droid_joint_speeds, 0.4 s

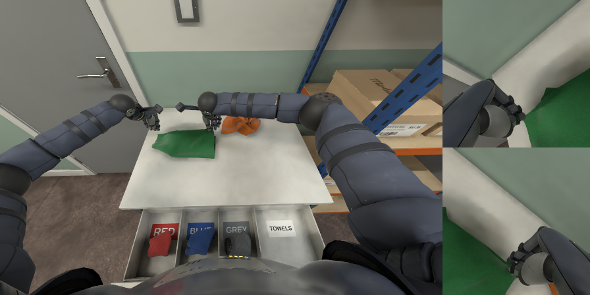R joints 85 12 -98 79 -126 72 -100, 626 6 865, -6 1 -100, 99 -8 -6, 0, tips 15 42 124, 22 52 126, 3 50 126, -13 47 122, -28 49 109. L joints 68 47 -73 88 54 -62 39, 645 250 866, -3 0 -100, -100 8 3, 0, tips 13 -49 121, 21 -46 124, 3 -47 125, -12 -47 122, -27 -49 109. Torso joints 650. Base. Head -5 52. Camera 125 -6 1355, 61 -5 -79, -9 -100 0

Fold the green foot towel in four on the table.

[0.04, 0.02, 0.02, 0.04, 0.02, 0.02, -0.02, 1.00, 0.000, 0.000, 0.000, 0.000, 0.000, 0.000, 0.000, 0.000, 0.000, 0.000, 0.000, 0.000, 0.000, 0.000, 0.000, 0.04, 0.00, 0.02, 0.02, 0.03, -0.08, -0.01, 1.00, -0.011, 0.039, 0.025, 0.008, -0.032, 0.019, -0.003, -0.021, 0.009, 0.000, -0.010, 0.000, 0.000, -0.008, 0.000, 0.000, 0.000, 0.000, 0.000, 0.00, 0.00]
